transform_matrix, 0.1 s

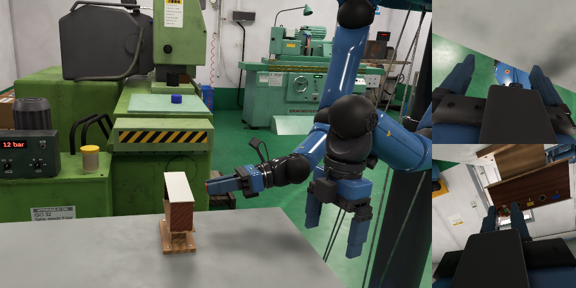R 675 -45 955, 93 -30 -21, 33 93 14, 23. L 585 269 979, 0 0 -100, 0 -100 0, 94. Camera 1055 667 1322, -45 -84 -30, -89 46 5
right matrix: -0.153 0.332 0.931 0.675 0.201 0.933 -0.299 -0.045 -0.967 0.142 -0.210 0.955; gripper: 0.023
left matrix: 1.000 0.000 0.000 0.585 0.000 -1.000 0.000 0.269 0.000 0.000 -1.000 0.979; gripper: 0.094

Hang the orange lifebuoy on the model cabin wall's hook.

right matrix: -0.073 0.281 0.957 0.684 0.095 0.957 -0.274 -0.052 -0.993 0.070 -0.097 0.957; gripper: 0.021
